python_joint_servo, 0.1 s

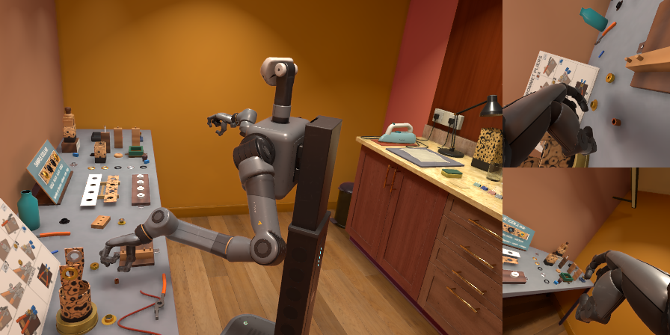R joints -18 55 13 136 15 -51 47, 528 -396 308, 57 -9 -82, 81 -14 57, 16, tips 17 24 108, 26 69 109, 6 44 75, -13 40 67. L joints -35 31 3 123 -17 -54 31, 382 503 65, 5 50 -87, -94 -26 -20, 16, tips 17 -24 108, 26 -69 109, 6 -44 75, -13 -40 66. Torso joints 685. Base. Camera -357 1269 809, 35 -87 -34, -91 -40 9
right.servo_j([-0.319, 0.967, 0.231, 2.381, 0.266, -0.889, 0.829])
right.gripper.move(0.016)
right.move_thumb(0.017, 0.024, 0.108)
right.move_index(0.026, 0.069, 0.109)
right.move_middle(0.006, 0.044, 0.075)
right.move_ring(-0.013, 0.040, 0.067)
left.servo_j([-0.603, 0.550, 0.055, 2.154, -0.300, -0.943, 0.533])
left.gripper.move(0.016)
left.move_thumb(0.017, -0.024, 0.108)
left.move_index(0.026, -0.069, 0.109)
left.move_middle(0.006, -0.044, 0.075)
left.move_ring(-0.013, -0.040, 0.066)
torso.move(0.685)
base.move(0.000, 0.000, 0.000)

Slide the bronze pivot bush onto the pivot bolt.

right.servo_j([-0.320, 0.967, 0.232, 2.382, 0.266, -0.889, 0.828])
right.move_middle(0.006, 0.044, 0.074)
left.servo_j([-0.601, 0.526, 0.043, 2.104, -0.341, -0.894, 0.551])
